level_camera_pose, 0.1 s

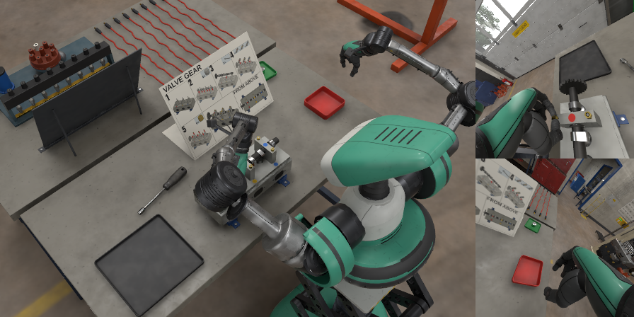R 363 1153 1265, 1 100 0, -43 1 90, 22, tips 15 21 124, 16 72 125, 6 44 74, -10 40 66, -21 39 60. L -52 1247 842, 0 100 0, 39 0 92, 0, tips 18 -35 106, 19 -55 108, 7 -45 63, -10 -43 56, -22 -41 51. Base. Camera 1404, -1 80 61, 100 2 0
R591788566501600500457501590022t500500500i500500500m500500500r500500500l500500500 L487812461500600500539500592000t500500500i500500500m500500500r500500500l500500500 B500500500

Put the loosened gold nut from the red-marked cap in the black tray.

L487811461500600500540500592000t500495498i501507496l501501501
